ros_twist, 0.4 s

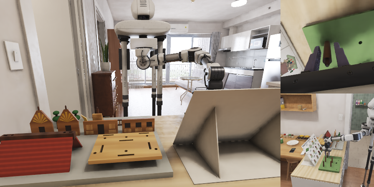R 714 274 60, 0 0 -100, -100 0 0, 32. Base. Camera 1323 -125 344, -97 8 -23, 9 100 -1

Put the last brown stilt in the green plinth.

twist: {linear: {x: -0.003, y: -0.013, z: 0.083}, angular: {x: 0.00, y: 0.00, z: 0.00}}
gripper: {position: 0.032}
cmd_vel: {linear: {x: 0.000, y: 0.000}, angular: {z: 0.000}}
